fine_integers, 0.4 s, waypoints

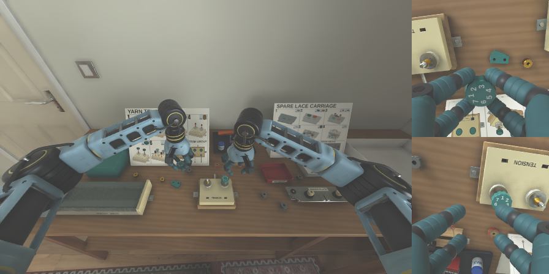R 467 -115 166, 10 0 -100, -14 99 -1, 30, tips 19 -23 131, 19 23 131, -19 23 131, -19 -23 131. L 477 98 176, -1 0 -100, 13 99 0, 9, tips 19 12 131, 19 -13 131, -19 -13 131, -19 15 131. Base. Head 0 40. Camera 140 1 598, 76 0 -65, 0 -100 0
46702,-11472,16611,-2114,30377,-87,2994,1895,-2285,13136,1857,2329,13124,-1857,2331,13102,-1857,-2302,13078,47652,9773,17553,-2028,-31275,-14,938,1870,1247,13100,1857,-1311,13057,-1857,-1337,13075,-1857,1490,13055,0,0,0,-1,6991

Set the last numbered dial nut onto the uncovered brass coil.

46735,-21596,17937,-682,28189,-78,3016,1848,-2210,13049,1857,2362,13121,-1857,2345,13099,-1857,-2318,13075,48726,368,14734,-2060,-31358,52,0,1860,858,13003,1857,-982,12940,-1857,-641,12776,-1857,894,12855,-7,-23,2,-10,6987
